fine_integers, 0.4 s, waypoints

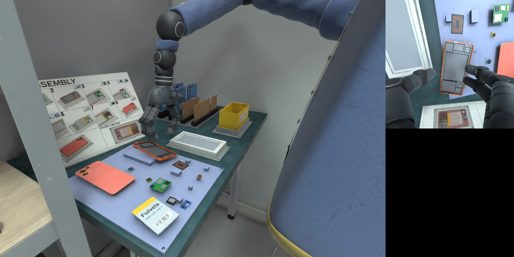R 613 25 72, -4 16 -99, -5 99 16, 64, tips 0 -44 171, 15 42 172, -15 42 172. Camera 96 413 366, 63 -67 -39, -73 -68 1
61254,2492,7191,809,-30898,-2461,6406,0,-4412,17088,1517,4247,17222,-1517,4242,17228

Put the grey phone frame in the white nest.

62819,5148,4641,-8,-30743,-3433,6395,0,-4421,17084,1517,4237,17231,-1517,4232,17237
